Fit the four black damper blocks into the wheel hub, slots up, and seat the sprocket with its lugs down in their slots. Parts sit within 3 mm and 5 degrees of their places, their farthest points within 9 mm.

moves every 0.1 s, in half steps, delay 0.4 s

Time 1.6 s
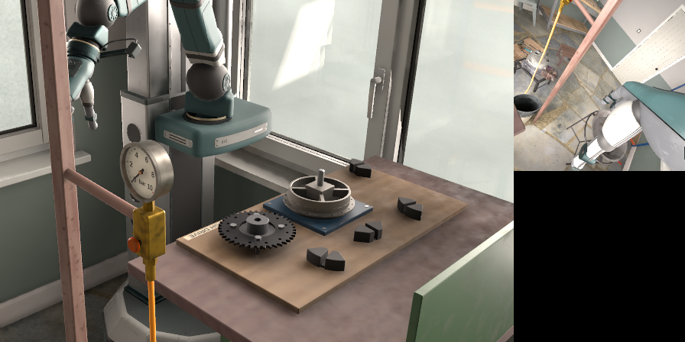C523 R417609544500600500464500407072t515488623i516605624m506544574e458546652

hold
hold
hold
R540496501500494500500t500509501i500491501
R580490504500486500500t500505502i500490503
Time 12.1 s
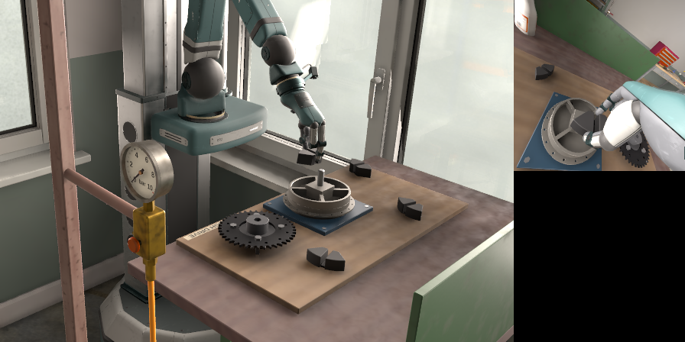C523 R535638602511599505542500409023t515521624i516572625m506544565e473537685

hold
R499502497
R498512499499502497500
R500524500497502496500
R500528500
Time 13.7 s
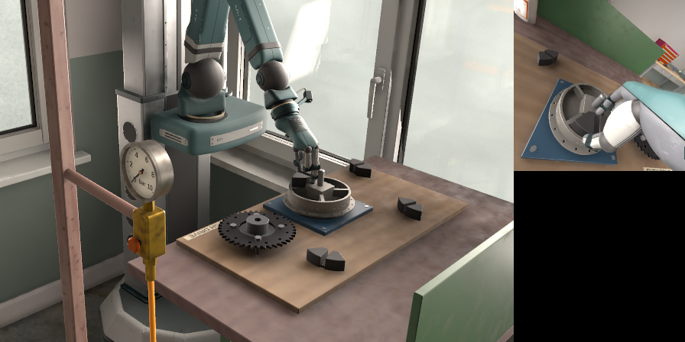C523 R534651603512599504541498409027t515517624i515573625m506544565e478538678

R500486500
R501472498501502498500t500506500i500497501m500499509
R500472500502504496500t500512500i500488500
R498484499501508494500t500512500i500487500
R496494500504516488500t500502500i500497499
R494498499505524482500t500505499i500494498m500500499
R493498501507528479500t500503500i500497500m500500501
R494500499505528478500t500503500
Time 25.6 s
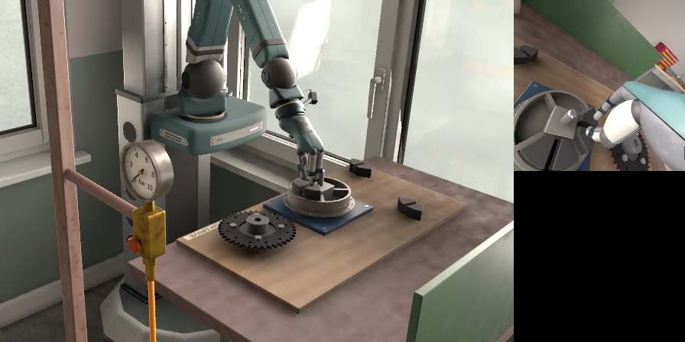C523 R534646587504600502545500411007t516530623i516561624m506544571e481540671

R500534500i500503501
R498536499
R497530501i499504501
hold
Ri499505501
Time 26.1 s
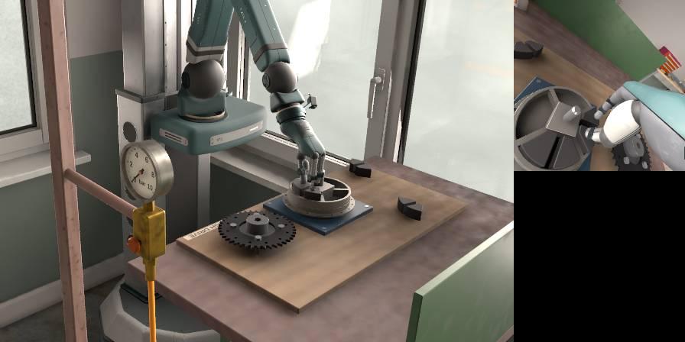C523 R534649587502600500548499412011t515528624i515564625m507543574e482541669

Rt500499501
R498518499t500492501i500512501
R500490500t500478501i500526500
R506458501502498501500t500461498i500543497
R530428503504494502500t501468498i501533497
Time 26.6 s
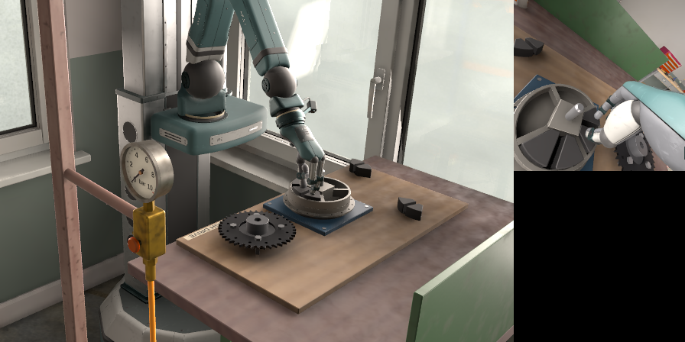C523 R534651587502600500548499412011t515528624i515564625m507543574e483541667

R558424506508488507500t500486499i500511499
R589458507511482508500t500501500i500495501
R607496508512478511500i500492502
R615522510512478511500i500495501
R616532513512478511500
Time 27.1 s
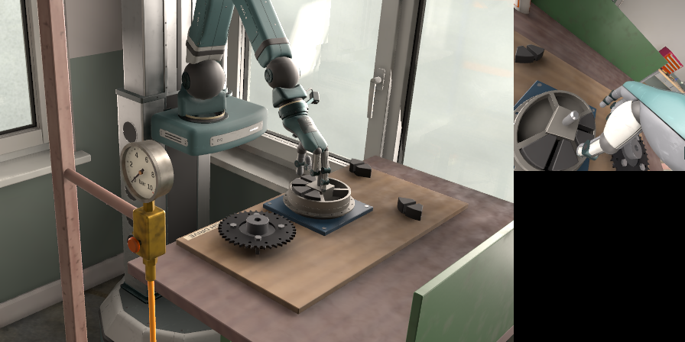C523 R536644587501600502549501413061t515497624i515602624m506543574e481540671

R617536515512480511500
R617536515512480511500
R615536514512482511500
R612534515511482513500
R600530513509484509500
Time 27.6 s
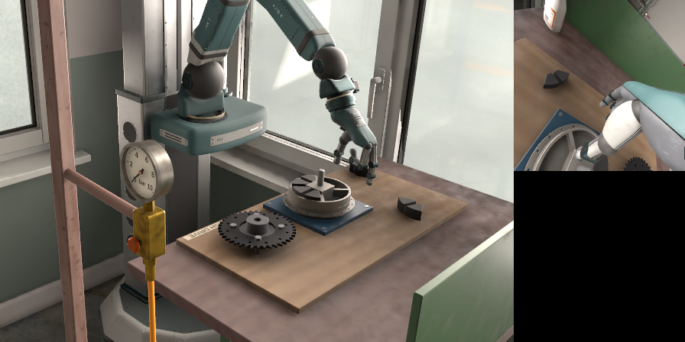C523 R561642589490599512564515424057t515498624i515596625m506543574e493546663

R581526510507488508500
R546514507
hold
hold
hold
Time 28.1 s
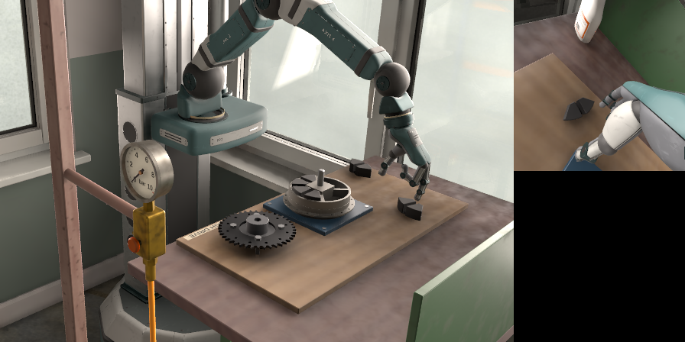C523 R589650593477595520572531438057t515498624i515596625m506543574e514562652

R501522498
R500542500
R497546501
R493534501
R480520498500502500500
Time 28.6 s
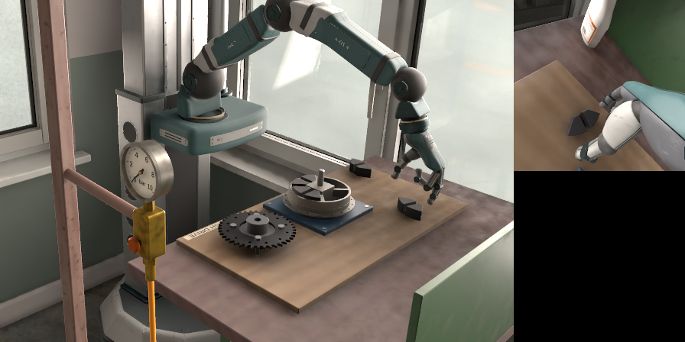C523 R594652593475594521573533440057t515498624i515596625m506543574e519567651

R467510498500504500500
R461502497500504500500
R458500498500506500500
R457500500
R456500506500504500500
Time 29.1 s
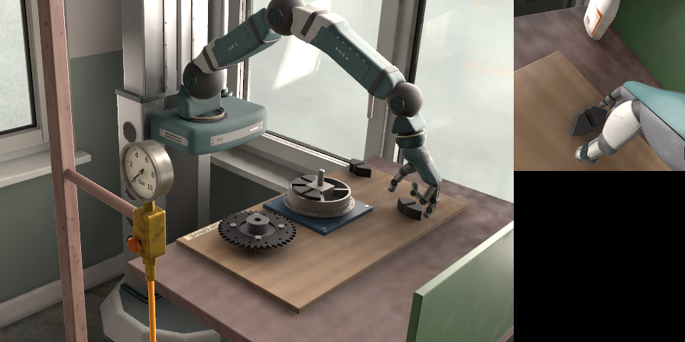C523 R593661594474594521573533440057t515498624i515596625m506543574e520569649

R459498512500504500500
R461498518
R464500524
R469500529
R473500533
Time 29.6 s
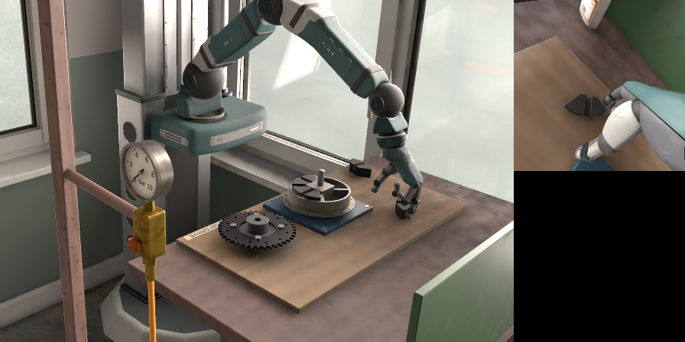C523 R582661594476595521570532437057t515498624i515596625m506543574e514562651

R477500535500498500500
R482500538500496500500
R490498540500494500500
R495500543502494501500
R501500544502494501500
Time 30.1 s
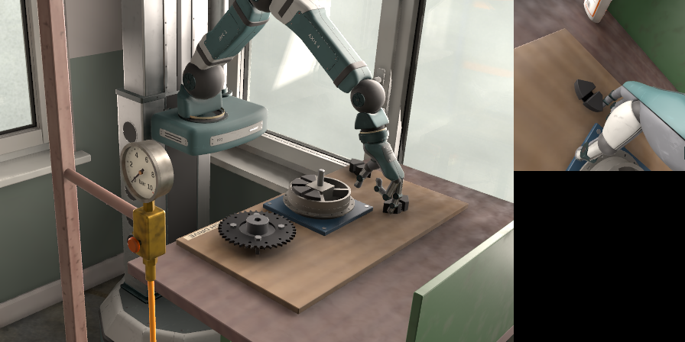C523 R574661600476595522570532436057t515498624i515596625m506543574e508556655

R508500543500492500500
R511496538500492500500
R506478523
R496462507500498500500t500502500i500498500
R501458498495490497500t500506501i500494501m500500499
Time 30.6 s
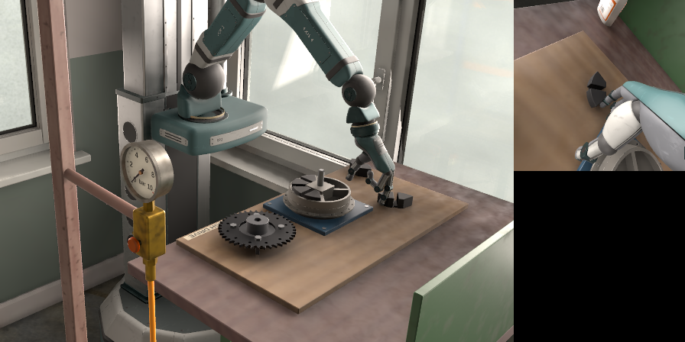C523 R571661610475595521572533439057t515498624i515596625m506543574e505552661

R513470493488480496500t500509501i500492501m500500497
R523484492483474493500t500503500i500498500m500500501
R525494491481472492500t500505500i500496500m500500499
R525500491479470493500t500497499i500502499m500500502
R527502492477470492500t500498500
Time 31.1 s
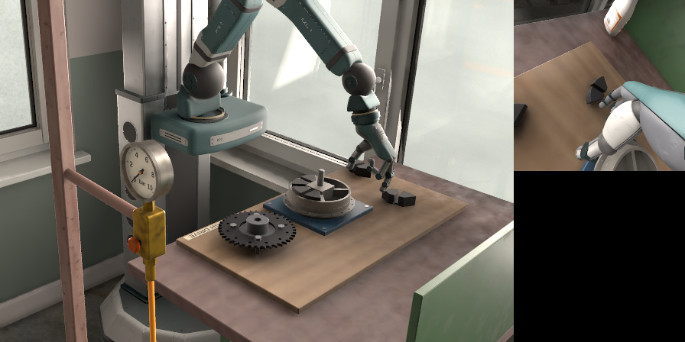C523 R572656615475595519575532442056t515499624i515595625m506543574e503549665

R525502491477470492500
R525502491477472492500
R526506489476472494500
R525506491476472494500
R525506491475474496500
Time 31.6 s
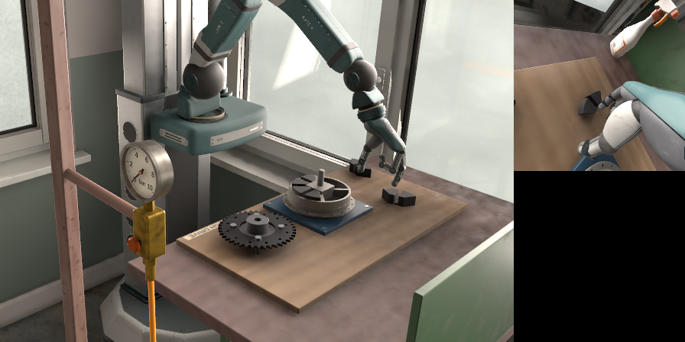C523 R578653612479598495590518460049t515503624i515590625m507543574e503548666

R525506491473474495500
R525506491473474495500
R525506491473476495500
R521506491477480497500
R517506493480484496500
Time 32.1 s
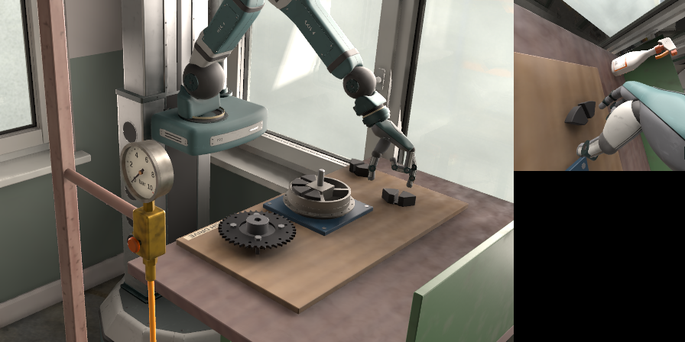C523 R585654608488595470598506481050t515502625i515591625m506543574e505549666

R511502497488490498500
hold
hold
hold
R498508512498496499500
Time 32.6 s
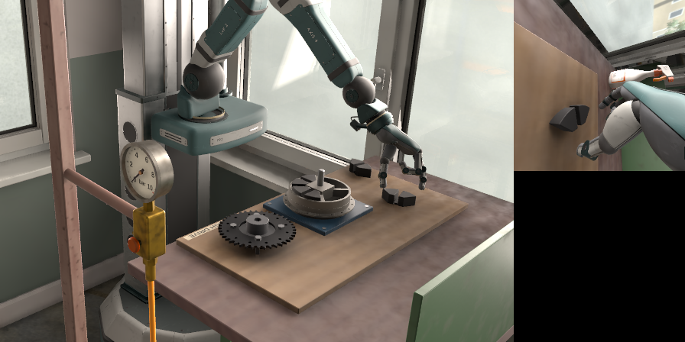C523 R591656605499586449600501500050t515502625i515591625m506543574e507551666

R495518522496494500500t500504500i500496500
R494526519
R498528508t499500500i500498501
R499528502500500500500t500504500i500494500m500500499
R500524500t500502500i500499500m499500500
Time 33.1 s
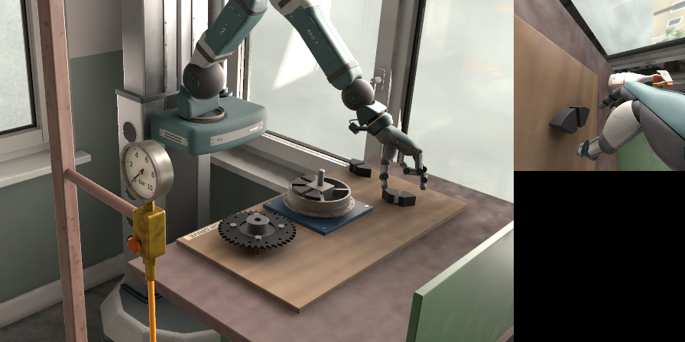C523 R592657606501585447600500503050t515502625i515591625m506543574e508551666

Rt500503500i500496500
R500504500t500500499i500502500m500500501
Rt500499500
Rt500504500i500495500
Rt500505500i500495500
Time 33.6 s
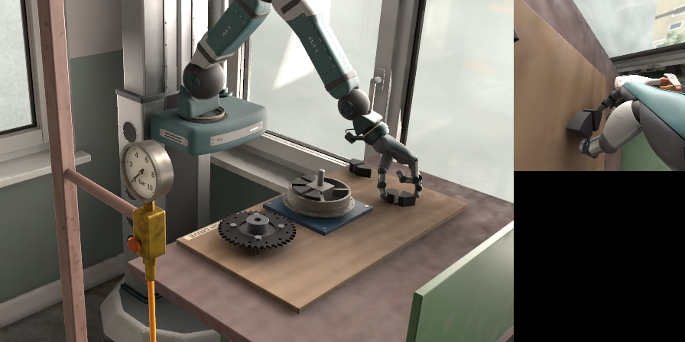C523 R591663608502584446600500505043t515507625i515585625m506543574e510553665

Ri500495500
R500500500t500499500i500499500
Rt500503500i500496500m500500499
Rt500506500i500493500m500500497
R500494500
R500482500t500507500i500493500m500500497
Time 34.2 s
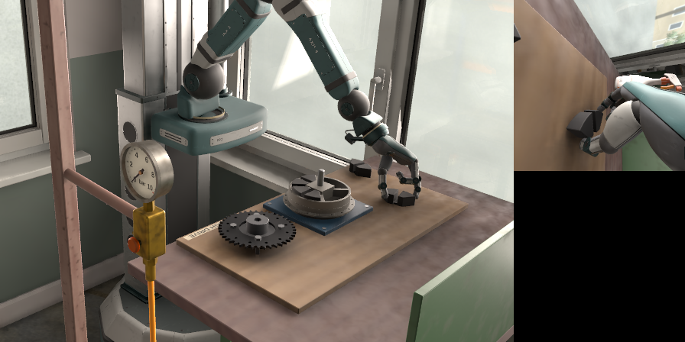C523 R591663608502584446600500505038t515510624i515582625m506543574e510553665

R500466500t500507500m500500497
R500452500i501493499m500500497
R500456500m500500497
R500476500m500500497
hold
Rm500500497
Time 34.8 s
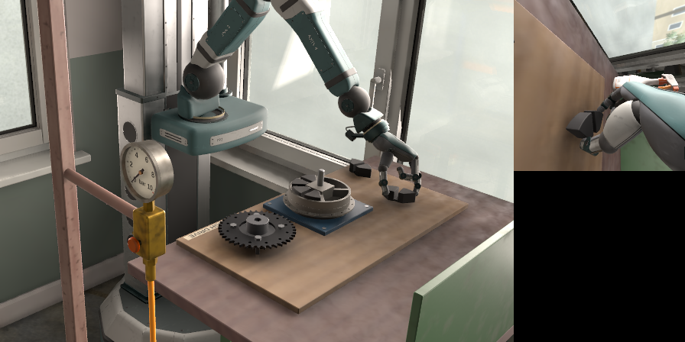C523 R591660608502584446600500505036t515511624i515581626m506544571e509552666

hold
R485492499500502500500
R464480494500504500500
R439468490500508500500
R420470489502512501500
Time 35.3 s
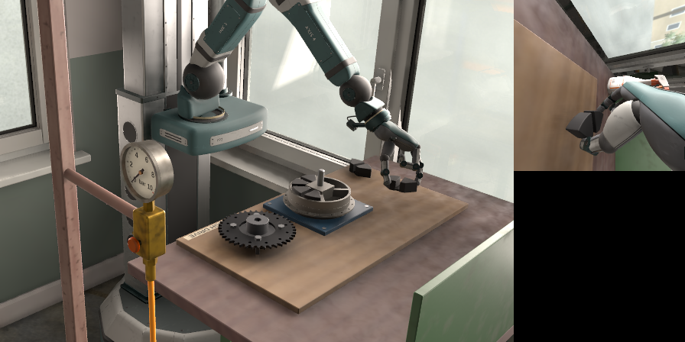C523 R591654608502584446600500505036t515511625i515580625m506544566e506549668

R408474485502514501500
R405476483500516500500
R403478482500516500500
R403482482502518501500
R411490484502516501500
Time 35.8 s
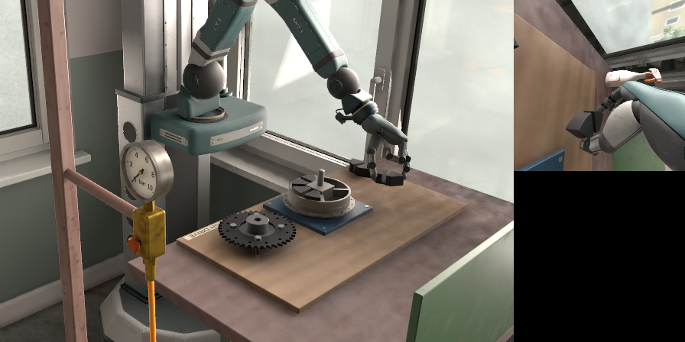C523 R580649607500584446600500500036t515511625i515580625m506544565e498545671

R428502486500514500500
R452510488
R477508492501504503500
hold
hold
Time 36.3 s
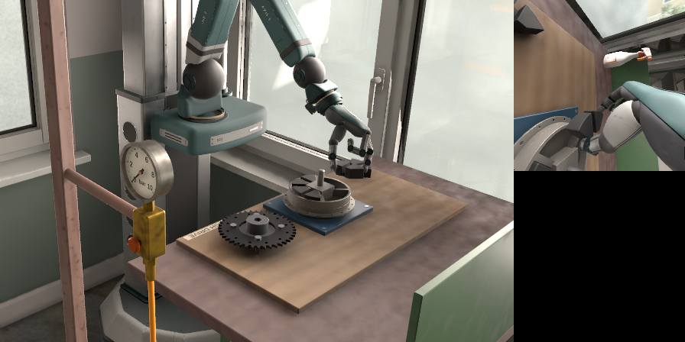C523 R557645603492585447599500485036t515511625i515580625m506544565e484539677

hold
hold
R498512499503502499500
R497524496504504500500
R497528496
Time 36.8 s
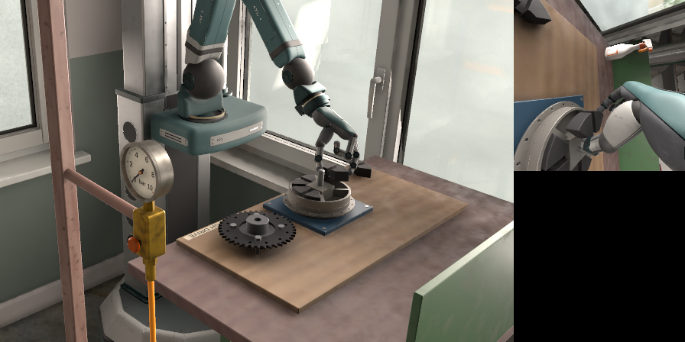C523 R551646602490585448598501482036t515511625i515580625m506544565e482539678

R498524499t500506500i500496500m500501500
R499514502t500502500i500498500m500501500
Rt500499500i500501500m500499500
Rt500496500i500503500m500499500
Rt500495500i500504500
hold
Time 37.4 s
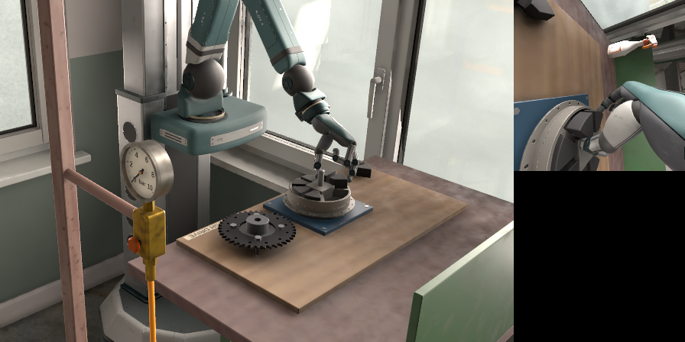C523 R550651602489586450598501480036t515511625i515580625m506544565e485540675

Rt501495500
Rt501495500
R500498500t502494500
R500484500t502494500
R499468502501502498500t501503500i500494500m500500509
R499470502504504497500t500510500i500488500
R500484500507508495500i500488500
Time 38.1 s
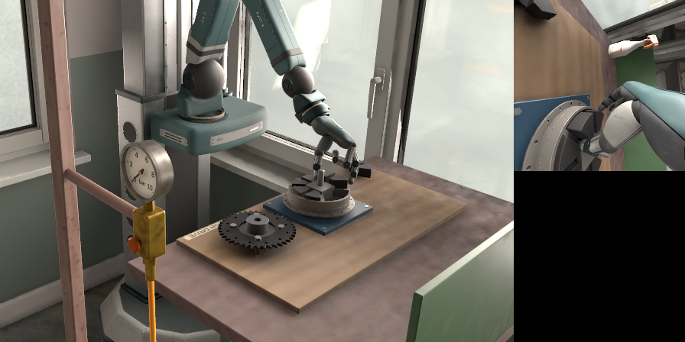C523 R550651602489586450598501480041t514508625i515585625m506543565e485540674

R499494497513516493500t500510500i500488500m500501503
R499494497519522490500t500509500i500495500
R500494500522526489500t500509500i500495500
R500496500523528487500t500510500i500496500
R498498499523530487500t500502499i500494499
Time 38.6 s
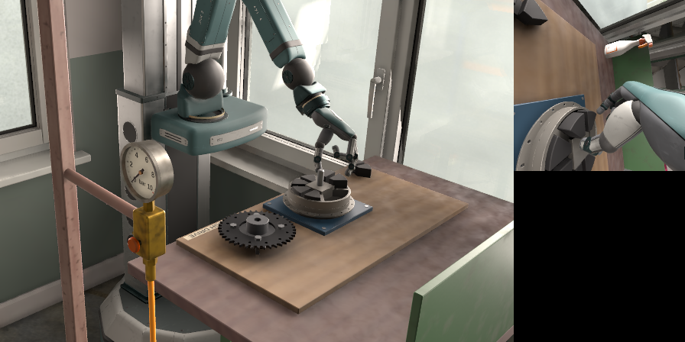C523 R550647602489587452597500477032t515512625i515575625m506543573e482539677

R498498499525532488500t500504500i500498500
R497500501525532488500t500503499i500497499
R497500501522530489500t500507499i501495499m500500497
R497502501519528490500t500501500i500499500m499500500
R498504499516524491500t500504499i500496499m500500499
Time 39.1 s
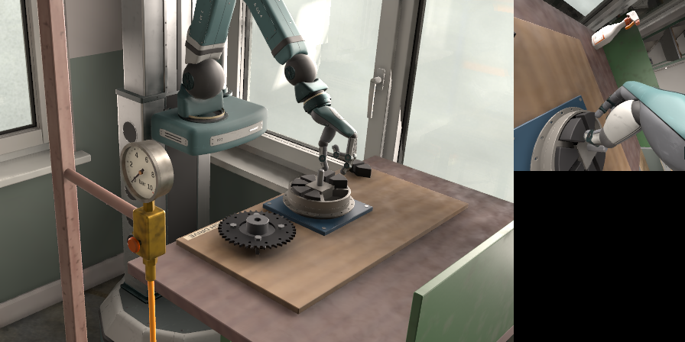C523 R550646602489595472589497455016t515525625i515567625m506544574e482539677

R498510499510516494500t500499501i500503501m500500502
R498516499i500503501
R500522500
R500528500502500501500t499498500
R500534500
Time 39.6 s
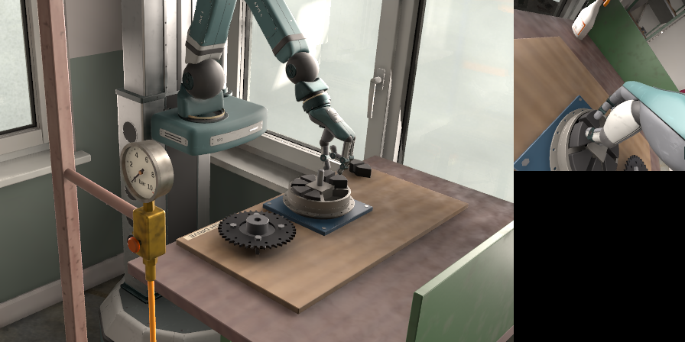C523 R550646603494600493575500433010t515528624i515563625m506544573e483539676

R498536499i499501500
R497528501
Ri499502500
hold
R497522501i500502501
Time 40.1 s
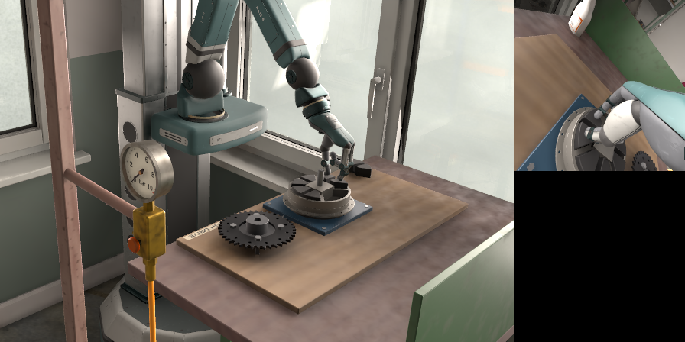C523 R550650604495600495572500431012t516528624i516565625m506544574e485540673

R498518504t501491501i500510501
R502500513499496502500t501483501i500518501
R509484525498488504500t501480500i500521500
R523482551494478506500t501482500i500519500
R533492574493468505500t500497500i500503500
R538506586490464506500t500504500i500495500
R539512587490462506500
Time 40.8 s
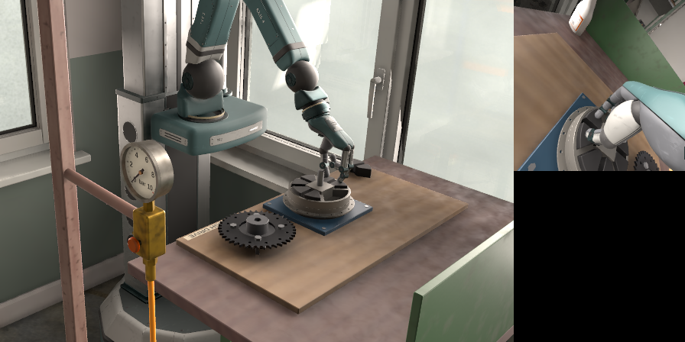C523 R550651604495600495573500432019t514523624i515570625m506544574e485540673

R539514587491462504500t500504500
R541514588491462504500i500498500
R540516590491462504500
R538516589491462504500
R537514588491462504500
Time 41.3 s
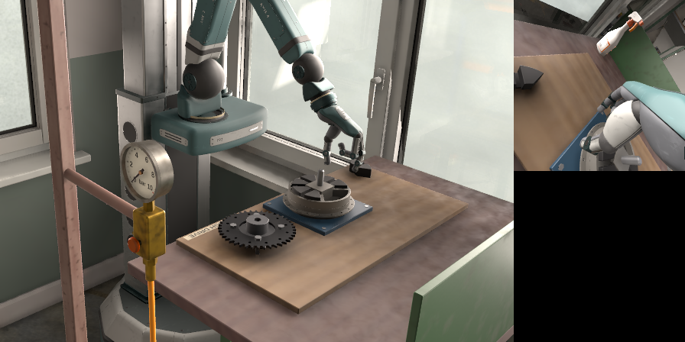C523 R557650621493599486588500453035t515513624i515581625m506544574e483539680

R538514586492464502500
R533514577492468502500
R528512563495474502500
R518506539497484501500
R508502518
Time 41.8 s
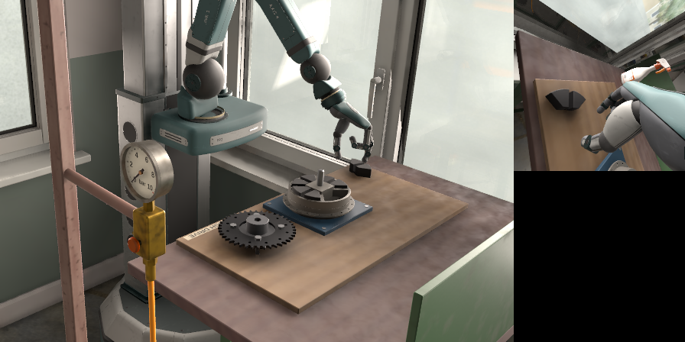C523 R566654641495597475599501485033t515514624i515579625m506544574e485539684

hold
R501500503
hold
hold
R502516501
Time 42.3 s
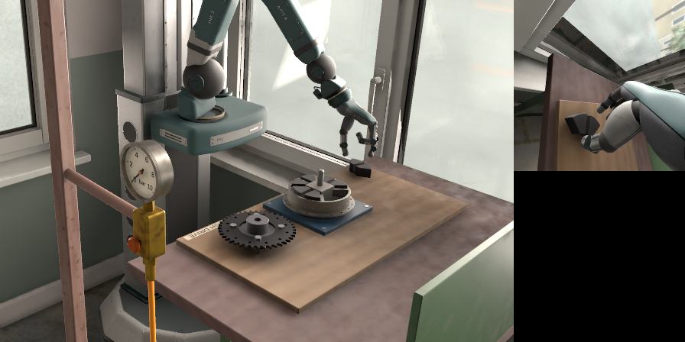C523 R572656654499595470600502504033t515514624i515579625m506544574e488539685

R502534501
R502540501t500504500i500496500m500500498
R500530500t500503500i500498500m499500500
R498516499t500504500i500496500m500500499
Rt500501500i500499500m500500501
Ri501500500
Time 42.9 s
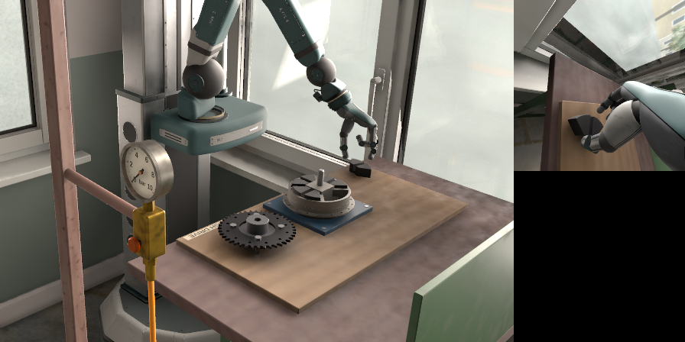C523 R572659654499596471600502504033t515514624i515579625m506544574e490540684

Rt500504500i500495500
hold
Rt500505500
R500500500t500501500i500499500
Rt500503499i500496499m500500498
Rm500500497
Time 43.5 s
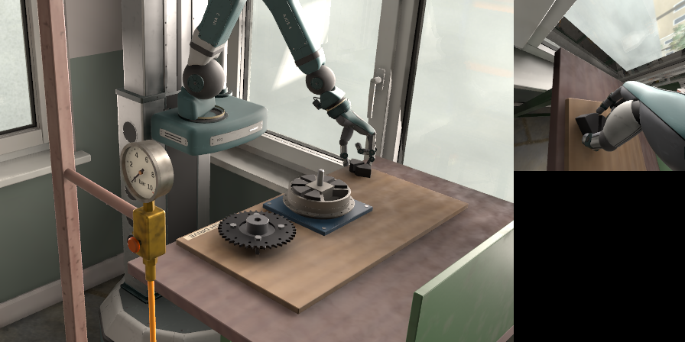C523 R572663654499596471600502503027t515518625i516576625m506544574e494541683

Rt500505499i500495499m500500497
R501500498509510500500m500500497
R502498496516522500500m500500497
R500498496522530498500
R500498496522530498500
R500500496522530498500
R500500496521530495500
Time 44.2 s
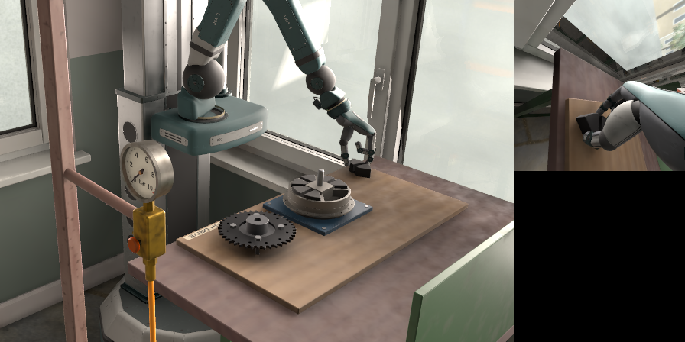C523 R572663654498596472600502501022t515521624i515572625m506544571e494541683

R498500495519532494500
R498500495520532493500
R498500495518532492500
R497500496518530492500
R496500495518530492500
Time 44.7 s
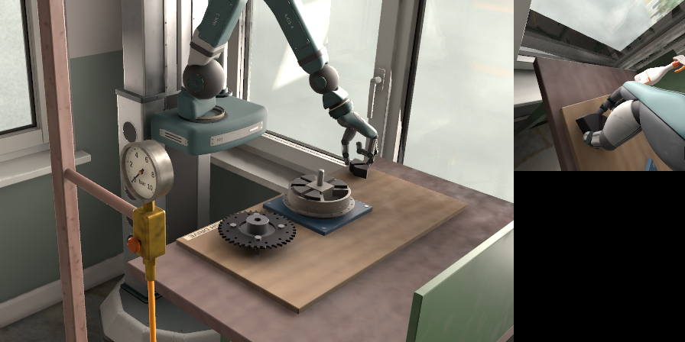C523 R572663654496600492597502475022t515521624i515572625m506544569e494541682

R496500495517530489500
R496502495517530489500
R496502498518530487500
R496502498517530486500
R495500497516530483500
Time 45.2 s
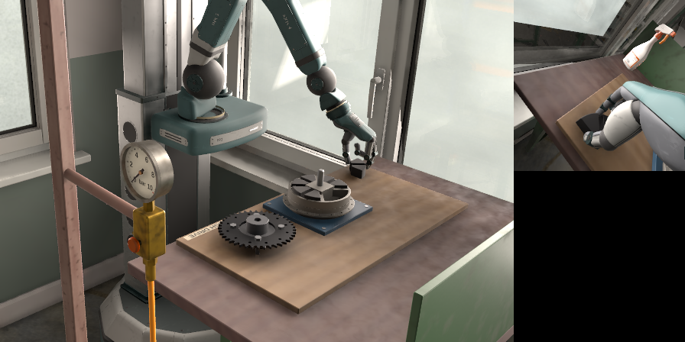C523 R572663653503600509586502450022t515521624i515572625m506544569e494541681

R495500497517528482500
R495502497517528482500
R494504499515526481500
R494504499516526479500
R496504500514524478500
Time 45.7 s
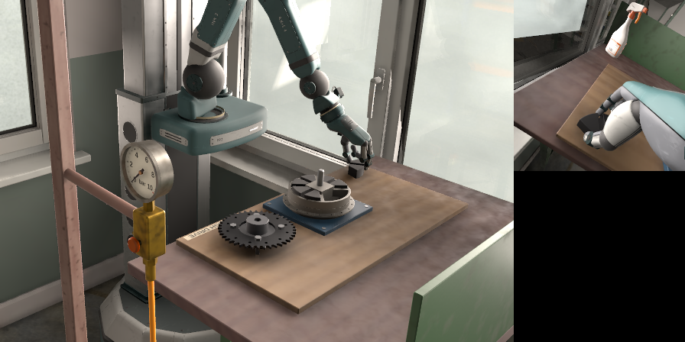C523 R572663653519596521570502429022t514521624i515572625m506544569e493541681

R496502500513520480500
R496490500507512488500
R498476499
R500460500
R500452500
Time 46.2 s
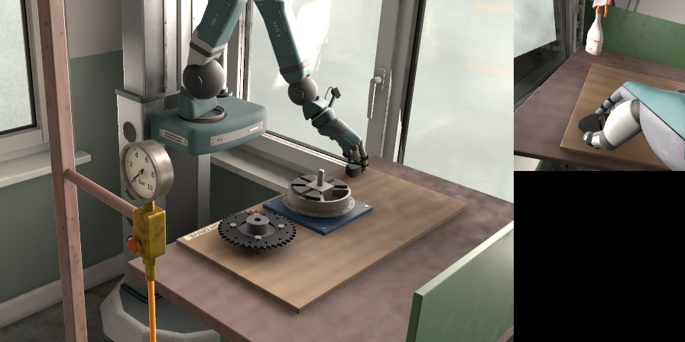C523 R572663653541587527552502415021t514521624i515572625m506544569e494541680

R500464500
hold
hold
hold
R493480476499504502500
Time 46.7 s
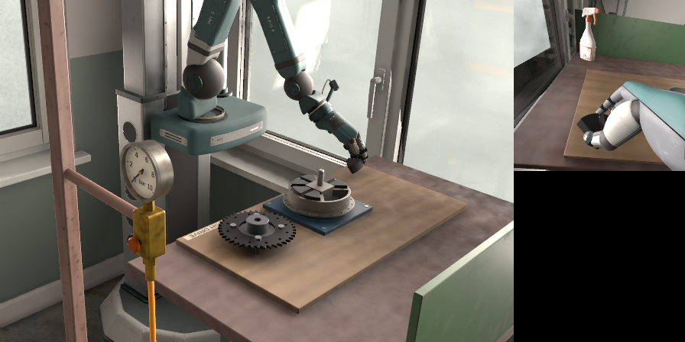C523 R571656653547584527548502412021t515521624i515572625m506544569e487539683

R485460451494506506500
R476452426493508510500
R472454412492510511500
R472456405493512512500
R471456402492510514500
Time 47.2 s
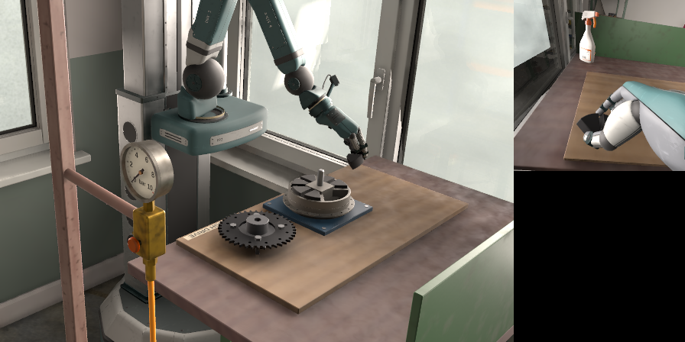C523 R571653652547584526547502412021t515521624i515572625m506544569e484539684

R469458401492508514500t502504500i501495500m500500499
R468458399492508514500t502505499
R467458401494508515500i501494499m500500498
R467460401494506515500t500507499i500493499m500501498
R468466399495506513500m500501498
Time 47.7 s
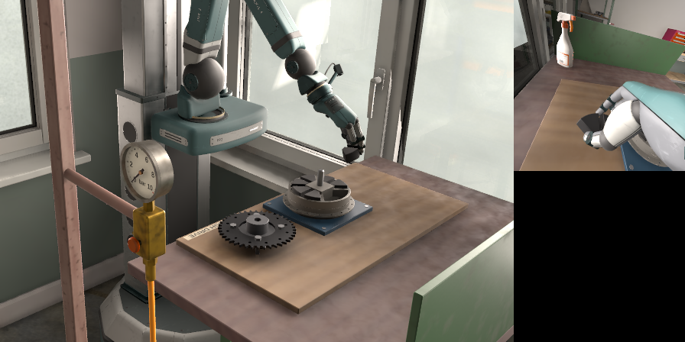C523 R565642631540590517539500408021t515521624i515572625m506544569e477537686

R468478399495504513500m500501498
R472514410496504512500
R475550425497502510500
R481574451
R488574475498500504500
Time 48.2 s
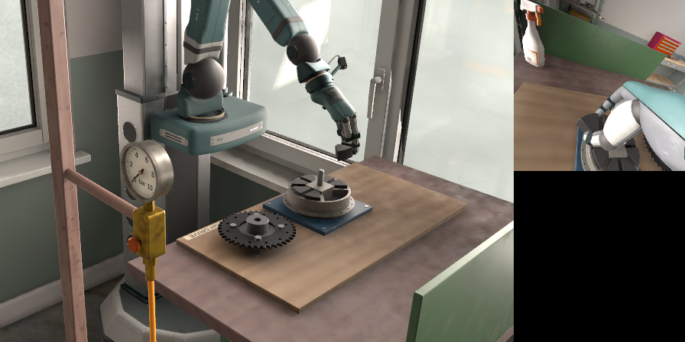C523 R557632606529595511534500406021t516522624i515571626m506544566e478538682

R493548492
R497518496t500505500i501495499
R498502499t500504500m500499501
Rm500499502
R499502502t500505499i501496499
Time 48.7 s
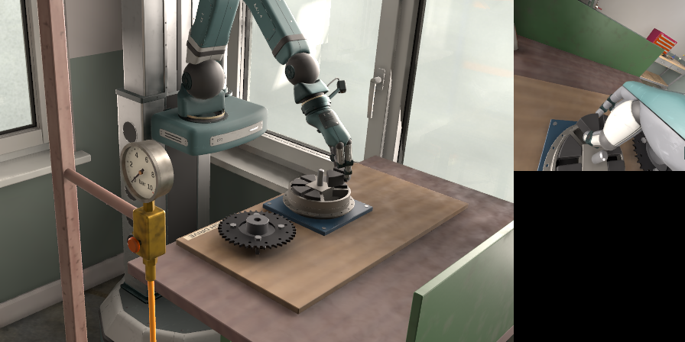C523 R552643590522597509532501405021t516522624i514571626m506545565e485541669

R497512501498500499500m500500502
R495524502496500498500
R496528500
R497522501t500503500i500497500
R498512499t500501500i500499500
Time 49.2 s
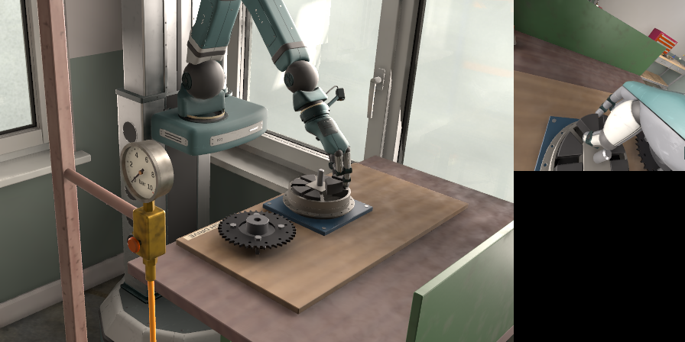C523 R552646590522597508532501405022t515521625i515571625m506544567e486542668

R499506502t500499500i500501500
Rt500496500i500503500
Rt500495500i500504500
hold
Rt500495501
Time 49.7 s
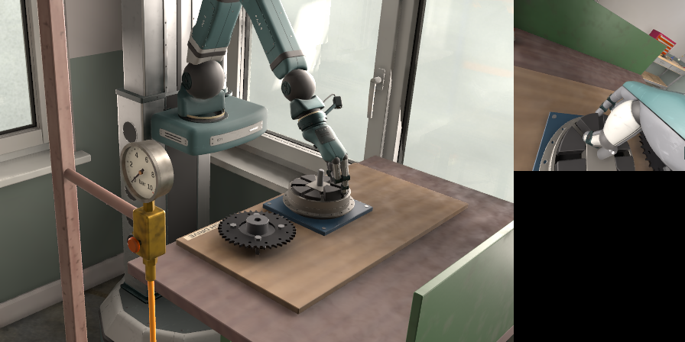C523 R551650590523597507532499405021t515522625i515572626m506544568e487543666

Rt499494501
R498502499
R498488499
R498472499501502498500t500506500i500493500m500499507
R496472498502510492500t500504499i500497500
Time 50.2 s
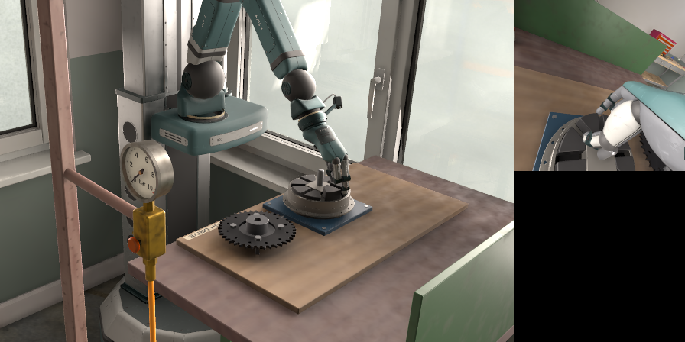C523 R551651590523597507532499405025t516520624i515576626m506544568e487543666

R493484496503518486500t501509499i501494499m500500504
R489494494504524480500t500506500i500494500m500501502
R489498492503528477500t500509500i500495500
R489502492504528475500t499504500i499496500m500500501
R490504493503526477500t500505500i500496500
